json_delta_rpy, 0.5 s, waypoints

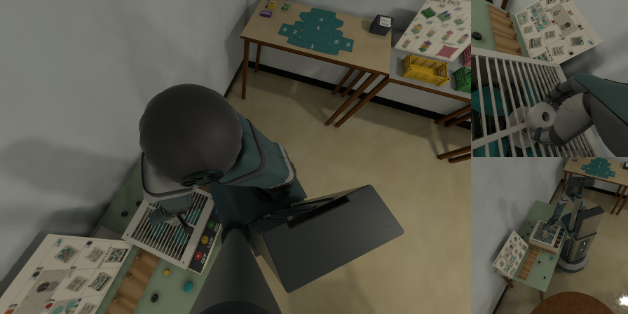R 97 402 889, 3 0 -100, 9 100 0, 42, tips 16 16 124, 24 72 125, 6 72 125. Base. Camera -8 153 1573, 34 -13 -93, -37 -93 0

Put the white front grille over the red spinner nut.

{"arm": {"position": {"x": -2.5, "y": 1.2, "z": 0.8}, "rotation": {"roll": -0.3, "pitch": -0.6, "yaw": 1.5}, "grip": 0.28, "thumb": {"thumb_x": 1.9, "thumb_y": 25.1, "thumb_z": -5.0}, "index": {"index_x": -1.1, "index_y": -11.6, "index_z": -2.9}, "middle": {"middle_x": 0.6, "middle_y": -11.5, "middle_z": -3.5}}, "base": {"forward": 0.1, "left": 0.0, "turn_left": 0.0}}
